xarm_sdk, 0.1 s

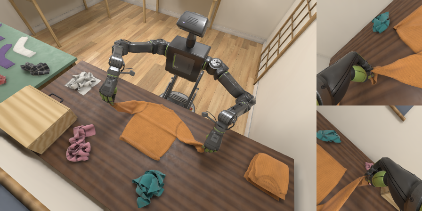R 656 -205 221, 20 3 -98, 97 17 20, 0, tips 14 44 124, 22 54 126, 4 43 123, -13 47 121, -27 49 110. L 576 364 86, 0 0 -100, -100 1 0, 0, tips 14 -39 125, 21 -52 126, 5 -50 125, -13 -47 122, -28 -50 110. Base. Camera 955 217 886, -51 -23 -83, -48 88 5
right.set_servo_cartesian([656.5, -205.3, 220.9, 168.5, 0.0, 99.8])
right.set_gripper_position(0)
right.move_thumb(14.5, 43.6, 124.0)
right.move_index(22.1, 53.7, 126.5)
right.move_middle(4.3, 42.8, 123.4)
right.move_ring(-12.6, 46.8, 121.1)
right.move_little(-27.2, 49.3, 109.5)
left.set_servo_cartesian([576.2, 363.9, 85.9, 179.9, -0.1, -90.4])
left.set_gripper_position(0)
left.move_thumb(14.5, -39.1, 125.0)
left.move_index(21.3, -52.4, 126.3)
left.move_middle(4.7, -49.8, 125.0)
left.move_ring(-12.5, -47.4, 121.9)
left.move_little(-27.8, -49.5, 109.7)
base.move(0.0, 0.0, 0.0)

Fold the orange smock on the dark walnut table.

right.set_servo_cartesian([663.2, -179.2, 220.8, 167.3, 0.1, 100.8])
right.move_thumb(20.9, 83.8, 98.6)
right.move_index(18.3, 27.9, 113.4)
right.move_middle(5.6, 34.6, 118.7)
right.move_ring(-12.6, 47.1, 121.1)
right.move_little(-27.5, 49.6, 109.5)
left.set_servo_cartesian([576.1, 363.8, 86.0, 179.9, -0.1, -90.4])
left.move_thumb(20.9, -83.0, 98.9)
left.move_index(18.6, -25.7, 112.9)
left.move_middle(4.8, -38.4, 118.8)
left.move_ring(-12.5, -47.8, 121.9)
left.move_little(-27.7, -50.4, 109.7)
base.move(0.0, -0.1, 0.0)
